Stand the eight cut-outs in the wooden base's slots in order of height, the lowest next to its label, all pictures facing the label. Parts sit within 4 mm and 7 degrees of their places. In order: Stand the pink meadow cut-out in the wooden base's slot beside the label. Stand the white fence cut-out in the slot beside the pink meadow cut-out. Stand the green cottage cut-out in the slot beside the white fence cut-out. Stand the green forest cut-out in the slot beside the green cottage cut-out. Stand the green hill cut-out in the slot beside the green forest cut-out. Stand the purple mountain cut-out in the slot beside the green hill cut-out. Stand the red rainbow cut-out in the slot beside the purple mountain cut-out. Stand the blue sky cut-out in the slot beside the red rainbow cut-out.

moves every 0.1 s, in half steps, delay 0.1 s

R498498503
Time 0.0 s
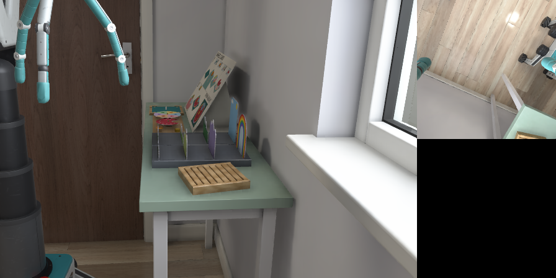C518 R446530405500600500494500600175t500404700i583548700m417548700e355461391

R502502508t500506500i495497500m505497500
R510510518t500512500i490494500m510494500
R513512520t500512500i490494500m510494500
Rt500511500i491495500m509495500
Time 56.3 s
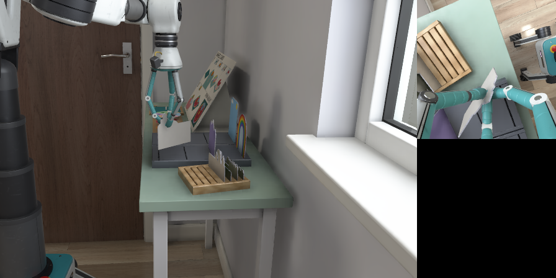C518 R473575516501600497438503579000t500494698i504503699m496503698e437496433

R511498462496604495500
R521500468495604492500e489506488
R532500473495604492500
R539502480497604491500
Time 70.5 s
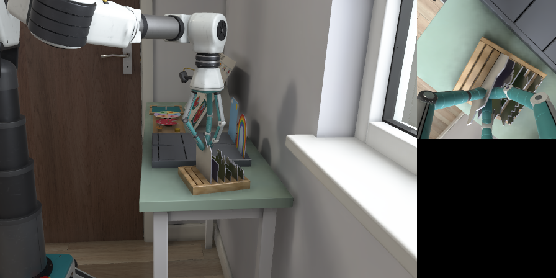C518 R501585499500600500594500533000t500494698i504503698m496503698e435505436

hold
R497500501
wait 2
Rt500510496i487492494m513492494
Rt500499500i500500501m500500501
Ri501500500m499500500
Rt500499500i501501500m499501500
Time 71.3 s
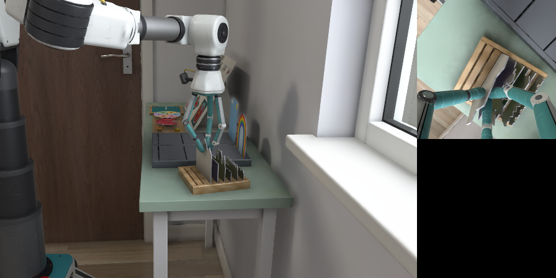C518 R501586499499600501594500533002t500491699i505504699m495504699e435505436

Rt500499500i501501499m499501499
Rt500498499i502501499m498501499
Rt500491500i508504500m491504500
Rt500491501i509504501m491504501
Rt500495501
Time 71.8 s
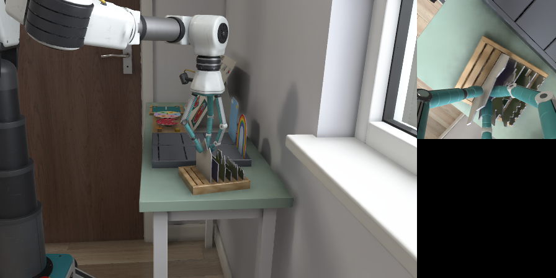C518 R501586499499600501594500533019t500483699i513508699m487508699e435505436

hold
R498482503
R498454503
R499426502501496498500
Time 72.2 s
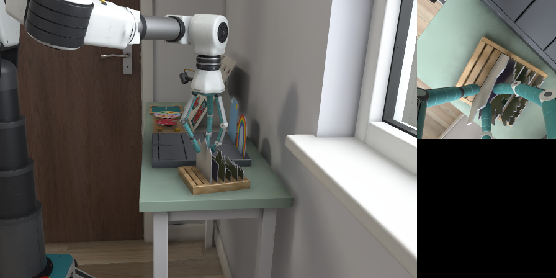C518 R501582499500600501594500533022t500482699i515509699m485509699e435504435

R497412501500488500500t500499500
R500402504500470500500
R504394512500448500500
R510396525498426499500e525444509
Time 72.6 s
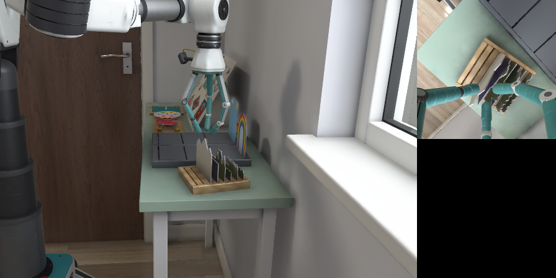C518 R501569500500600501589500546023t500481699i515509699m485509699e436498434

R515410539499410497500
R524434551499400497500
R529458562498394496500
R534476572498392496500
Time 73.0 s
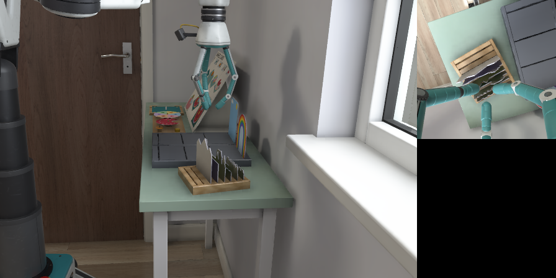C518 R505557507501600501552499585023t500481699i515509699m485509699e442491439

R536490581497392493500
R540500585497392493500
R541508588497392491500e534490572
R542516589497392491500e532492576
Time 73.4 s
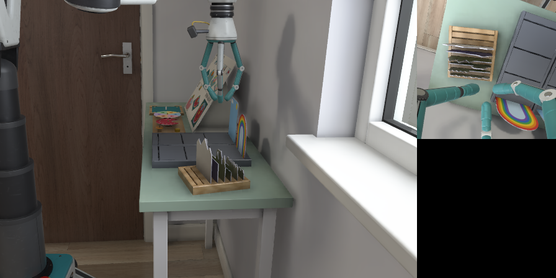C518 R512556520503600501493499600023t500481699i515509699m485509699e448489451

R542520589495392490500e530494579
R541524588494394491500e526496581
R538528584492394490500e523498582
R537530579491394492500e517496577
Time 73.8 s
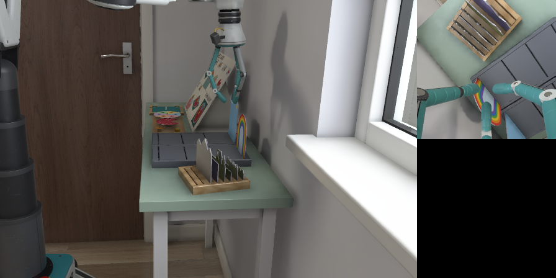C518 R519561535507600501437504577023t500481699i515509699m485509699e453488465

R533530574491392492500
R530530565490394493500
R525530554490394493500
R517528540492404495500
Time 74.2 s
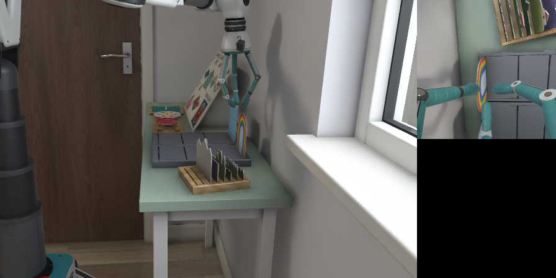C518 R525566546510600501404509527023t500481699i515509699m485509699e455488477

R510524525492418497500
R503518514494442498500
R501510506497466498500
R498504503
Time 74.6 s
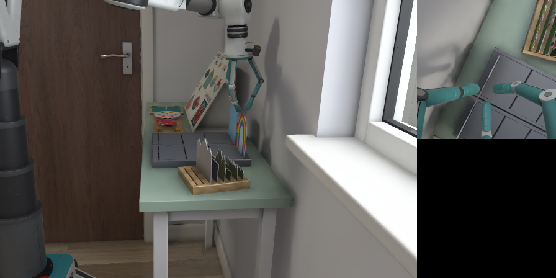C518 R526570549510599501401511489023t500481699i515509699m485509699e455489481

hold
hold
hold
R501504503
R505512503499500497500
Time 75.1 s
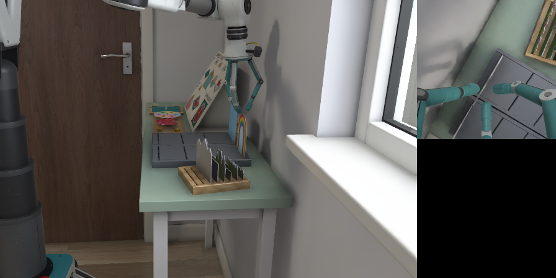C518 R526570549511599502402511487023t500481699i515509699m485509699e455489481

R505520503
R502522504
R499524502
R498526503
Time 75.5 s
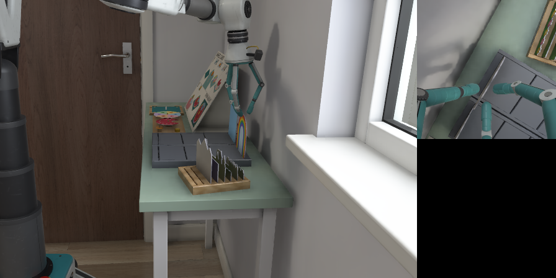C518 R528573549512599501402512487023t500481699i515509699m485509699e455491482

R496524502
R497518501
R497510501
hold
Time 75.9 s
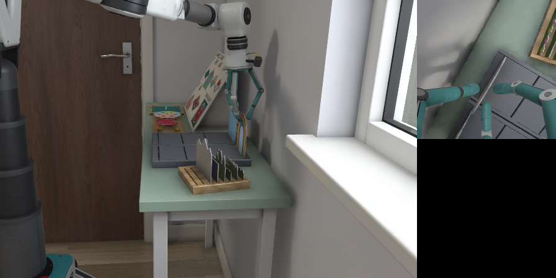C518 R527577549512599501402512487023t500481699i515509699m485509699e454493483

hold
hold
Rt500502500i498499500m502499500
Rt500504500i496498500m504498500
hold
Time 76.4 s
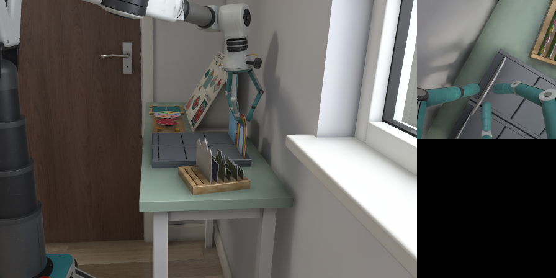C518 R527578549512599501402512487019t500483699i513508699m487508699e454493483

Rt500504500i496498500m504498500
Rt500504500i496498500m504498500
Rt500504500i496498500m504498500
Rt500504500i496498500m504497500
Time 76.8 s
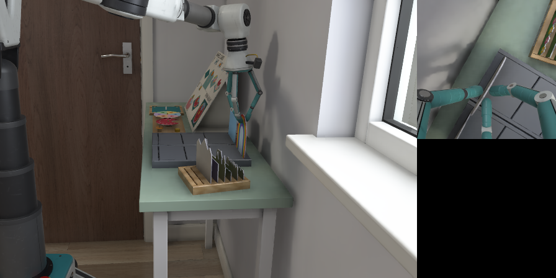C518 R527578549512599501402512487007t500489699i508505699m492505699e454493483

Rt500504500i496498500m504497500
Rt500504500i496497500m504497500
Rt500499500i496497500m504497500
Rt500507497i491494495m510494495
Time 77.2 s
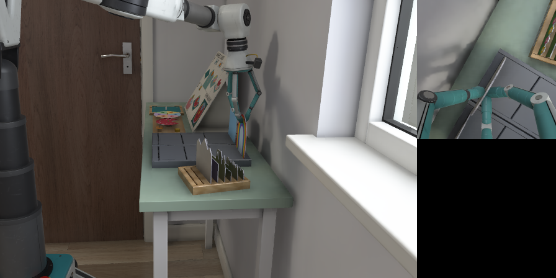C518 R527578549512599501402512487002t500490700i505503700m494503700e454493483

Rt500516494i481489490m519489490
R499496502t500523490i474485485m527485484
R499488502t500521491m526485486
R499478502t500521491
R499464502
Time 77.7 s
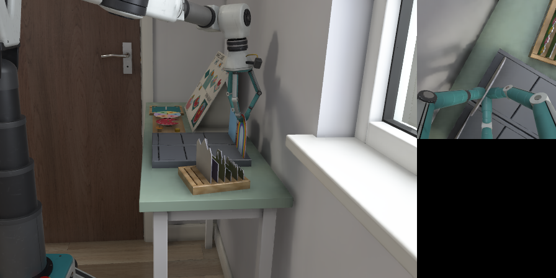C518 R528577549512599501402512487000t500493698i504503699m496503699e454492483

R497454501500502500500e504474493
R496444500503516499500e507472490
R492438497504532500500e508468488
R485430490506556502500
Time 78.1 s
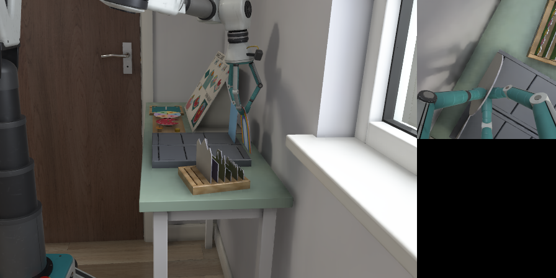C518 R528570549512599502401512491000t500493698i504503699m497503699e455488481

R476424478508576503500
R463424462508590503500
R453424448508598503500
R443430437507602504500
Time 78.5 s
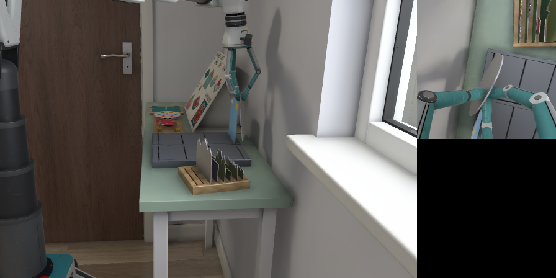C518 R524558544512599501406511534000t500493698i504503699m497503699e455484472

R437434428507604504500
R431438422507604504500e480486413
R426444419504604505500e474488412
R424448415504604505500e469490411
